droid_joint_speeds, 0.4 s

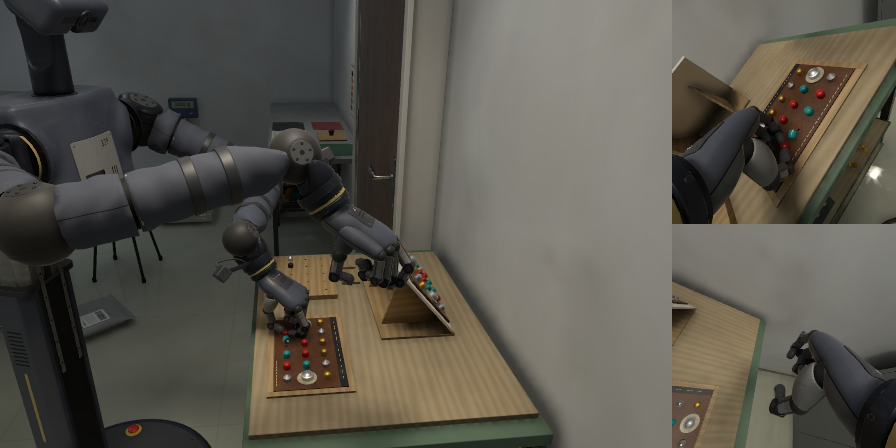R joints 92 37 -82 75 -114 70 -140, 700 -220 255, 0 0 -100, 100 0 0, 28, tips 16 17 107, 16 77 108, 6 43 74, -10 40 66, -21 39 59. L joints 62 17 -90 99 26 -77 79, 512 -34 15, 0 0 -100, -99 16 0, 2, tips 17 -34 106, 19 -58 107, 7 -45 63, -10 -43 56, -22 -42 51. Torso joints 736. Base. Camera 782 -857 625, -19 90 -39, 98 21 1

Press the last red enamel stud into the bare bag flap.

[-0.01, -0.01, 0.00, -0.02, 0.00, -0.01, -0.01, 0.70, 0.000, 0.000, 0.000, 0.000, 0.000, 0.000, 0.000, 0.000, 0.000, 0.000, 0.000, 0.000, 0.000, 0.000, 0.000, -0.02, -0.01, -0.02, -0.04, -0.02, 0.04, 0.01, 1.00, -0.003, -0.002, -0.001, 0.000, 0.000, 0.000, 0.000, 0.000, 0.000, 0.000, 0.000, 0.000, 0.000, 0.000, 0.000, 0.001, 0.000, 0.000, 0.000]
